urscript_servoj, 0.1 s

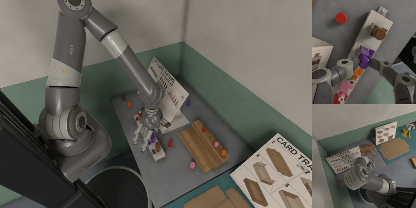R joints -42 43 -65 141 50 49 88, 362 -105 104, -6 -1 -100, -99 -8 6, 16, tips 0 -21 175, 30 98 175, 0 19 178, -30 95 176. Torso joints 807. Base. Camera 47 -483 831, 47 51 -72, 71 -70 -3
servoj([-0.7290, 0.7481, -1.1400, 2.4597, 0.8785, 0.8516, 1.5364])
rq_move(228)
set_thumb([0.000, -0.021, 0.175])
set_index([0.030, 0.098, 0.175])
set_middle([0.000, 0.019, 0.178])
set_ring([-0.030, 0.095, 0.176])
set_torso([0.807])
set_base([0.000, 0.000, 0.0000])

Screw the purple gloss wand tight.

servoj([-0.6957, 0.6691, -1.0860, 2.4704, 0.8308, 0.7545, 1.2833])
rq_move(218)
set_thumb([0.000, -0.025, 0.175])
set_index([0.030, 0.098, 0.176])
set_middle([0.000, 0.022, 0.178])
set_base([0.000, 0.000, -0.0004])
